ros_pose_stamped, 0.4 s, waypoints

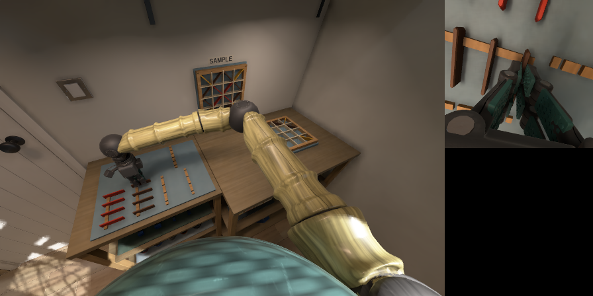R 560 341 850, 0 0 -100, 95 32 0, 6. Base. Camera 132 -9 1455, 71 -8 -70, -11 -99 0
pose: {position: {x: 0.5604, y: 0.3406, z: 0.8499}, orientation: {x: -0.582, y: -0.813, z: 0.001, w: 0.002}}
gripper: {position: 0.0059}
base: {forward: 0.0000, left: 0.0000, turn_left: 0.000}

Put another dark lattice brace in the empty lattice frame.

pose: {position: {x: 0.5745, y: 0.2968, z: 0.8989}, orientation: {x: -0.586, y: -0.811, z: 0.001, w: 0.001}}
gripper: {position: 0.0000}
base: {forward: 0.0003, left: 0.0000, turn_left: 0.000}
